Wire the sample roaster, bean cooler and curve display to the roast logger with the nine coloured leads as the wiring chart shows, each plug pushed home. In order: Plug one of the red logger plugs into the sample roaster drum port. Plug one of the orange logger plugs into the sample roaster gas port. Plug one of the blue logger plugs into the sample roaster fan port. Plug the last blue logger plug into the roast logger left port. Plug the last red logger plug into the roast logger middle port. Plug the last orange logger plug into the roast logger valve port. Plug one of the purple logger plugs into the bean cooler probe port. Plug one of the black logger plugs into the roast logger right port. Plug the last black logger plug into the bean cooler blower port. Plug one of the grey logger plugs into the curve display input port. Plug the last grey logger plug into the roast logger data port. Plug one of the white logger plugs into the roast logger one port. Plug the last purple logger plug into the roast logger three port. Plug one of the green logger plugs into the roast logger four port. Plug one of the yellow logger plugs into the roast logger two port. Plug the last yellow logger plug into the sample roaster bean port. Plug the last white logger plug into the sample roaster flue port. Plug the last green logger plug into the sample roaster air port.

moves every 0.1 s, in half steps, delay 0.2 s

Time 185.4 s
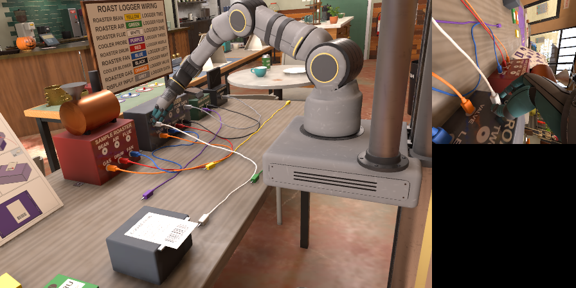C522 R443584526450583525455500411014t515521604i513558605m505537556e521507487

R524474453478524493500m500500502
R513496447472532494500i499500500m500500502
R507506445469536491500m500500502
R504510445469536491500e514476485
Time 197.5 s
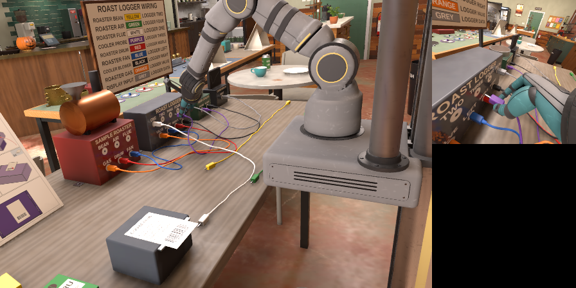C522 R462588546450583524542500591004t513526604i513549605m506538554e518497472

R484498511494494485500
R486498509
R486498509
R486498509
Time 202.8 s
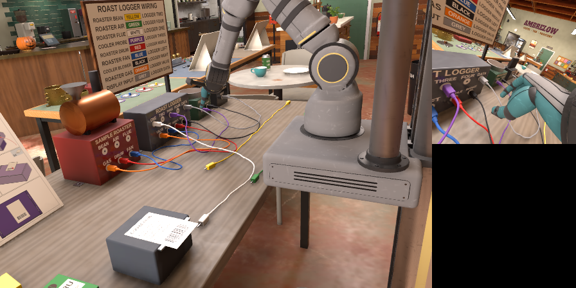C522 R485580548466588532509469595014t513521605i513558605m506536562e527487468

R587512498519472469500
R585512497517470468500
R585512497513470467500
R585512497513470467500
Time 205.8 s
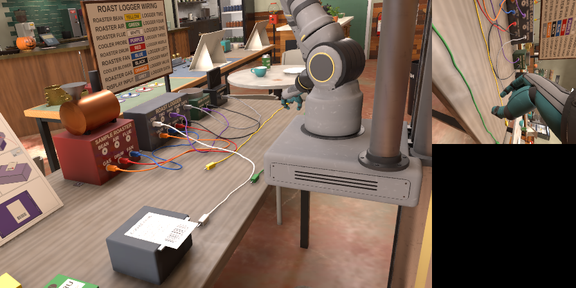C522 R563591551525582552410499544014t513521605i513558605m506536562e546486490

B499439503
B500436502
B500435502
B500437502
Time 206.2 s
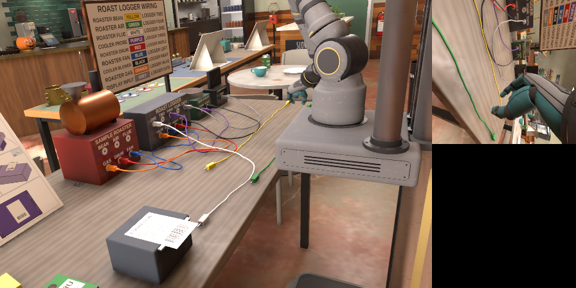C522 R573591572525582552410499544014t513521605i513558605m506536562e557486512

B500443502
B500452502
B499462502
B499475501
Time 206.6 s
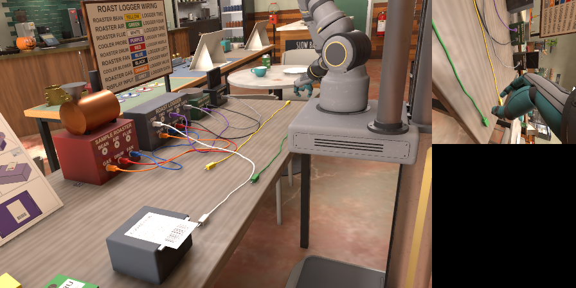C522 R584591595524582552410499543014t513521605i513558605m506536562e567486533

B500488500
hold
hold
hold
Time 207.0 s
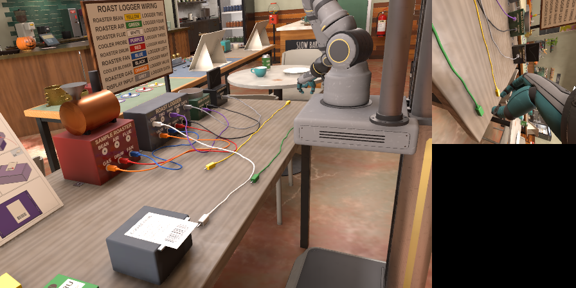C522 R587591603524582552410499543014t513521605i513558605m506536562e570486539

hold
R504510508
R507522518
R512538530
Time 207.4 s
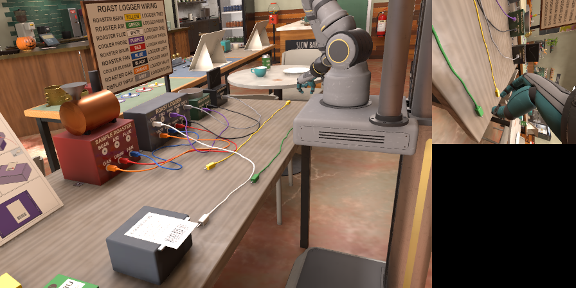C522 R587591603524582552410499543014t513521605i513558605m506536562e570486540

R515548537
R517554541500502500500
R520556540
R516552535
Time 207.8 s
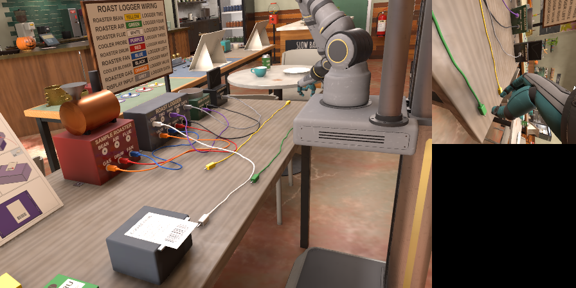C522 R589597608525582552410500543014t513521605i513558605m506536562e568494548

R514546528
R510538520
R506530515
R504520508
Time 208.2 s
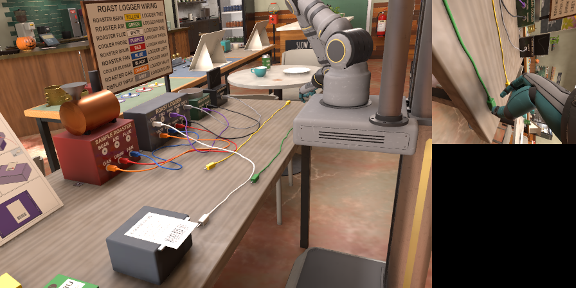C522 R592606613525582552410499544014t513521605i513558605m506536562e569503555

hold
hold
hold
hold
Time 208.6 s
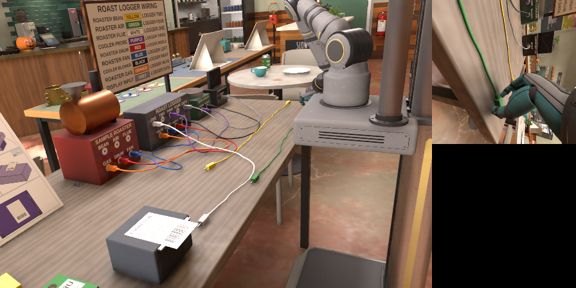C522 R593610615525582552410500544014t513521605i513558605m506536562e569505557

Rt500506500i500495500
R499500502498500499500
R499502502t500506500i500495500
Rt500506500i501494500
Rt500506500i501494500
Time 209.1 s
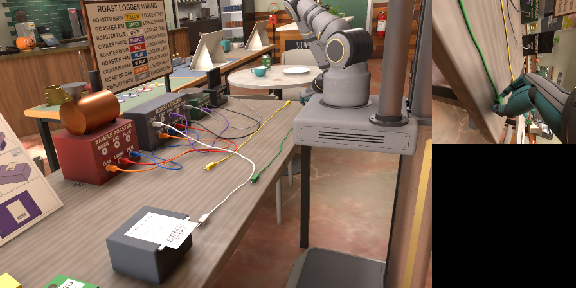C522 R593610615525582551410500544006t513526605i513554606m506536562e569505557

Rt500506500i500494500
R500498500t500504498i500496498
R500496500t501509496i501491496m500500499
R500482500t501513495i502488495m500500497
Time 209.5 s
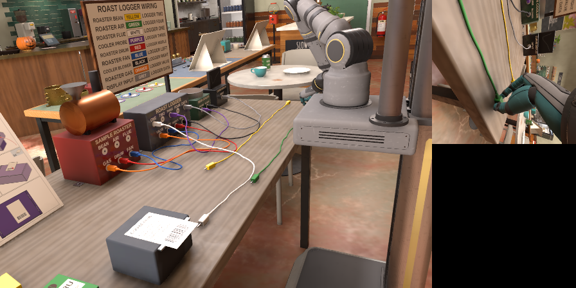C522 R593610615525582551410500544003t512528606i513551606m506536562e569505557

R498466499t501508497i501492497
R497442498t501506498i501494498m500500497
R491424496500496500500m500500497
R471418485500488500500
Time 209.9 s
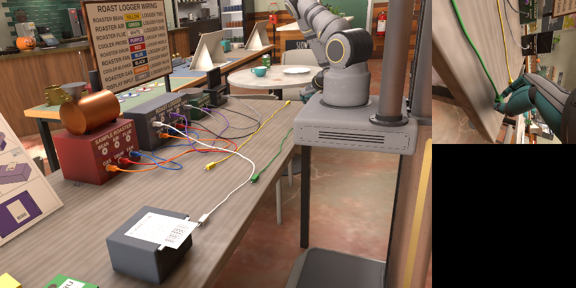C522 R593605615525582551410500544002t512529604i513551605m506537559e569501554

R448422473500478500500m500500497
R418444455500468500500t501508498i501493498
R399464445500460500500t501510497i502491497m500500498e488458443
R388480439500456500500t501511497i502490497m500500498
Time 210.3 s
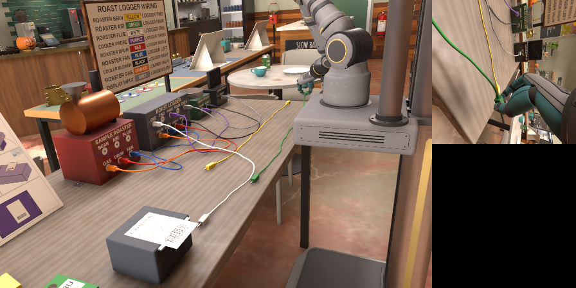C522 R586592611520582554406500535002t513528604i513551605m506537556e570489544

R385486437500454500500t501512496i502489496
R385488437499452502500t501513496i501487496m500501498
R383490436499452502500t501511496i501488496
R382490437499452502500t502513496i502487496
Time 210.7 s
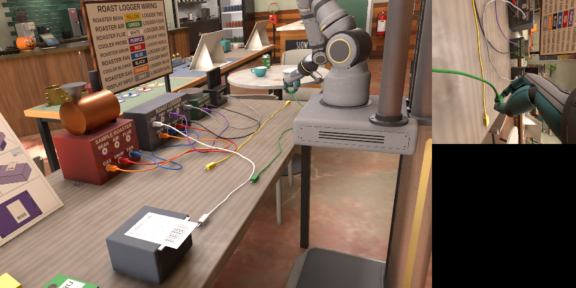C522 R566589601506582557400501509002t512529604i513551605m506537554e568484536

R382488437500452500500t502511496i502489496
R383488438500452500500t501507498i501493498
R383488438500452500500t501506498i501494498
R383488438499452502500m500500501
